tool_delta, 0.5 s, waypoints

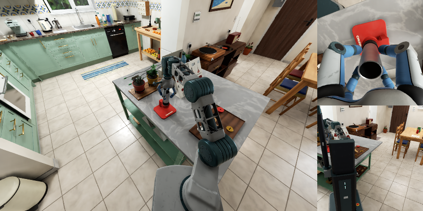R 61 557 628, 0 100 0, 35 0 94, 59, tips 0 -39 157, 40 0 158, 0 39 157, -40 0 157. Base. Camera 753, 0 74 68, 100 0 0

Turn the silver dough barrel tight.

R500500500500500381500t500500500i501500499m500500500r500500500 B500500500
